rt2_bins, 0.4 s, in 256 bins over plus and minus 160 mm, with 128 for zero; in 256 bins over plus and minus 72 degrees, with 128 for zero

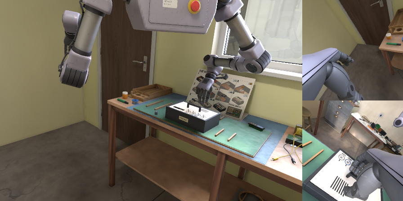R 242 -385 147, 0 0 -100, -49 87 0, 40, tips 15 19 124, 23 75 125, 5 74 125, -11 40 66, -27 38 59. L 440 321 353, 0 0 -100, -100 0 0, 96, tips 15 12 123, 26 -105 124, 5 -106 125, -16 -106 122, -40 -102 103. Base. Camera -756 329 536, 89 -33 -32, -33 -94 7

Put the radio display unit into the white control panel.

0 128 128 128 128 128 128 149 128 128 128 128 128 128 128 128 128 128 128 128 128 128 128 128 128 128 128 128 128 0 128 128 128 128 128 128 128 128 128 128 128 128 128 128 128 125 81 121
